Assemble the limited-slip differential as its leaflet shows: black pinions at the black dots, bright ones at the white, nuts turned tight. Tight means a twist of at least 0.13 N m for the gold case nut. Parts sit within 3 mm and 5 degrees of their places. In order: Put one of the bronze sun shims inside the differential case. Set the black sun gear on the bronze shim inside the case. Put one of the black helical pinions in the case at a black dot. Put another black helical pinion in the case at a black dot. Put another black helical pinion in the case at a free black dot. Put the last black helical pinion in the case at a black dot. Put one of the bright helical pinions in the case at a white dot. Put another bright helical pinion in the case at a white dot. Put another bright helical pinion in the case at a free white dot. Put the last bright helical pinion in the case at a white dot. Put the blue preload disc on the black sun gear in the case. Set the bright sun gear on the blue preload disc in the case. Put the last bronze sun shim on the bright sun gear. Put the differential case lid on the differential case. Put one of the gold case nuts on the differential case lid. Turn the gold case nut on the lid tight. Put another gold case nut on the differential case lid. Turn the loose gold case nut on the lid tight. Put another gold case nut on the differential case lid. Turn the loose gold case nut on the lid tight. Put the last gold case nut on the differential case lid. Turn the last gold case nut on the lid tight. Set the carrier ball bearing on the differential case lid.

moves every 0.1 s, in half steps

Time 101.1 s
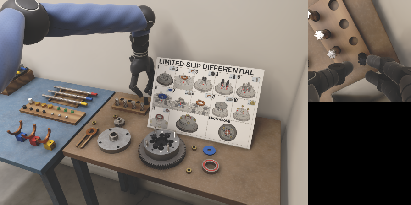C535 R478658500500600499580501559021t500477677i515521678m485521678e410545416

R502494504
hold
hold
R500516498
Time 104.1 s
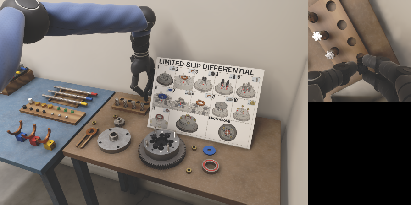C535 R479657500500600500582500558007t500485677i515514678m485516678e409543415

R464422428500508500500t500509496e439418479
R451448403500508500500e411432478
R443478386498508500500e397460481
R444494379498508500500e395478481
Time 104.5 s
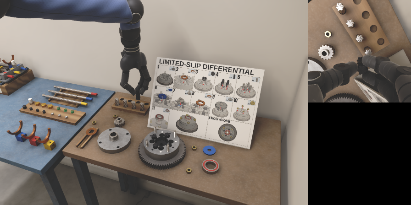C535 R470645482500600502585499553007t500486676i515513678m485516678e389527410

R458500376496508500500e416486483
R482502371496508500500e438490485
R514504376496508500500e473498493
R549506384498508500500e511508505
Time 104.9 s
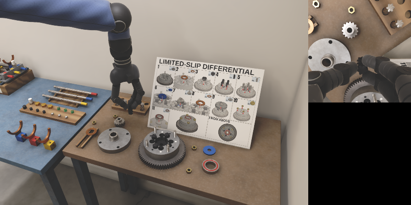C535 R465646459500600501587500549006t500486676i515513678m485516678e374523406

R577506397498508500500e544510513
R592508407498506500500e566510517
R597508411496506500500e576512518
R597506415498506498500e580512515
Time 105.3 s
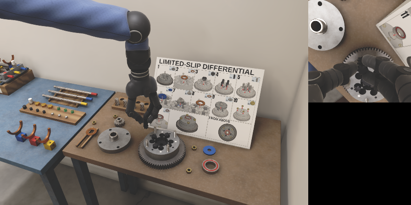C535 R481648439499600501590500544006t500486676i515513678m485516678e384524408

R590508420498506498500
R575510429500506500500
R556512445
R536514466500504498500
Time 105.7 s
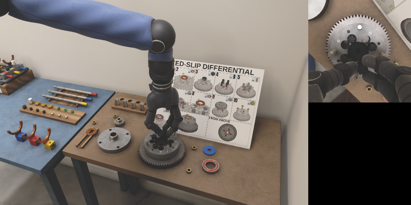C535 R500651423499600501592501540006t500486676i515513678m485516678e398526410

R516510484
R503502494
hold
hold
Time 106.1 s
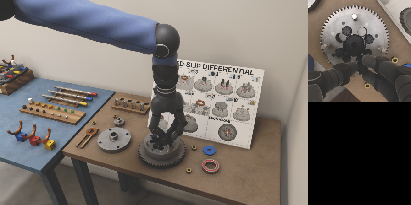C535 R503653421500600500592500539006t500486676i515513678m485516678e400528411

hold
R498498498
R496500496500500498500
R494504497501500494500
R496504496
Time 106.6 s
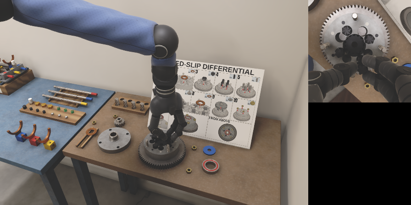C535 R502654421502600501592498539006t500486676i515513678m485516678e398529411

R496504496
R500506496
R500508498
R500506498
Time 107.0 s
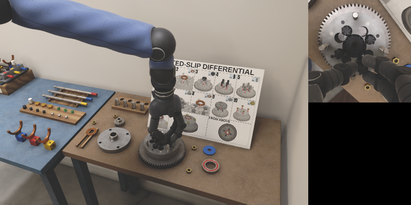C535 R502656420503600501592497539006t500486676i515513678m485516678e397530412

R498506498
R498506498e512506503
R498506498
R498506498
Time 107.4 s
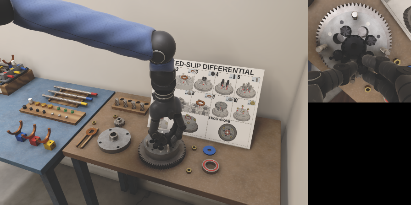C535 R502658421503600501592497539006t500486676i515513678m485516678e398531412

R498506496
R498506498
R498506498
R500506498
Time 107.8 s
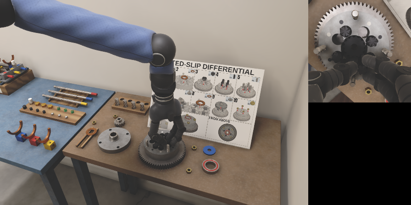C535 R502660421503600501592497539006t500486676i515513678m485516678e398533412

R500506496
hold
hold
R498496498
hold
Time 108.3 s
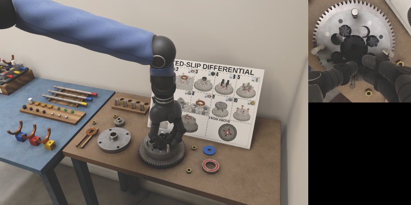C535 R502661420503600501592497539006t500486676i515513678m485516678e398533413

Rt500506498i500495499m500493498
Rt500502499i500498499m500498499
Rt500499500i500501500m500501500
Rt500498500i500502500m500502500
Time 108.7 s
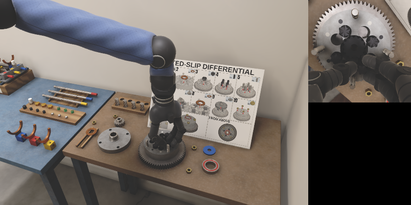C535 R502661420503600501592497539008t500484677i515514678m485516678e398534413

Rt500497500i500504500m500503500
Rt500496500i500504500m500504500
Rt500495500i500506500m500505500
Ri500504500m500502500
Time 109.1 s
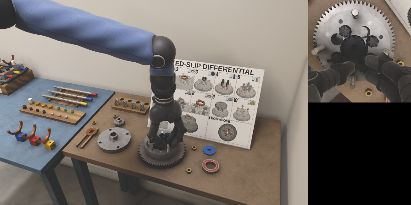C535 R502661420503600501592497539019t500479677i515519678m485521678e398533413

hold
hold
R500494498
R500484498
R498470498
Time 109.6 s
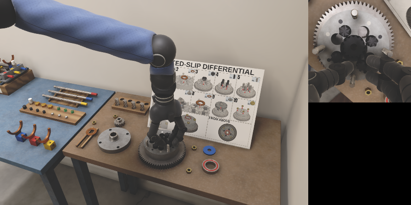C535 R502660421503600501592497539021t500478677i515521678m485521678e398533412

R488452501500498502500
R473442509500494502500
R439458529500490500500e453480489
R405488549500490500500e424494490
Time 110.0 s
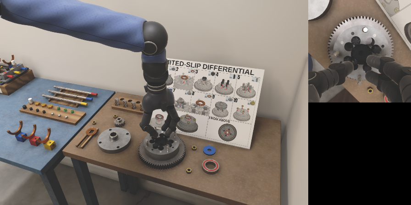C535 R493652425502600501590498544021t500478677i515521678m485521678e391527410

R386508561498488500500e413508492
R382516561498488500500
R386516559500486502500
R388518563500486502500
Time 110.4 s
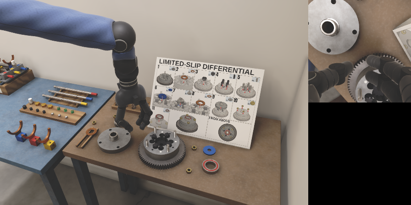C535 R470655438502600500586498552021t500478677i515521678m485521678e372529408

R406514577500486502500e451518493
R428514597500484502500e484518502
R476506611502484502500e536518516
R519504617502484502500e576524528
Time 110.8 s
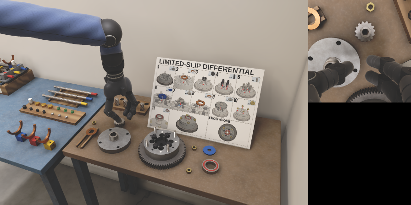C535 R459658459501600500579499561021t500478677i515521678m485521678e366532407

R551498617502486502500e606526532
R561496612502486502500e618530531
R560494602502488502500e618530525
R552494587502490500500e611530520
